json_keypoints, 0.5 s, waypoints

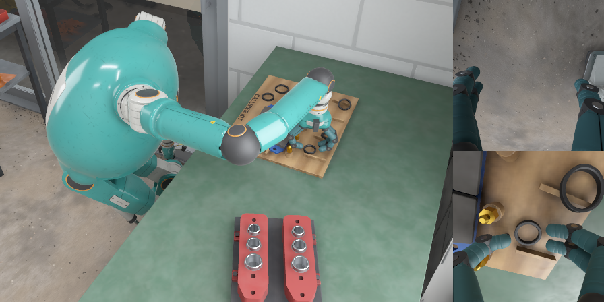R 554 -261 867, 1 0 -100, 99 -12 1, 43, tips 0 -31 130, 12 29 131, -12 30 130. L 85 354 217, 0 0 -100, 0 -100 0, 126, tips 0 75 145, 12 -74 147, -12 -74 147. Base. Camera 242 -1273 1812, 5 73 -68, 100 -7 0
{"right": {"points": [553.2, -260.3, 987.0, 522.9, -256.7, 866.8, 585.2, -264.5, 867.2], "thumb": [0.0, -30.6, 129.6], "index": [11.5, 29.0, 130.6], "middle": [-11.5, 29.7, 130.4]}, "left": {"points": [85.5, 353.0, 337.1, 85.1, 280.5, 216.8, 85.2, 426.6, 217.5], "thumb": [0.0, 75.1, 145.4], "index": [11.5, -74.1, 146.5], "middle": [-11.5, -74.1, 146.5]}, "base": [0.0, 0.0, 0.000]}

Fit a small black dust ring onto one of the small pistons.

{"right": {"points": [553.0, -260.2, 982.6, 527.5, -257.1, 862.4, 580.3, -263.6, 862.8], "thumb": [0.0, -24.6, 129.6], "index": [11.5, 24.6, 130.6], "middle": [-11.5, 25.2, 130.4]}}
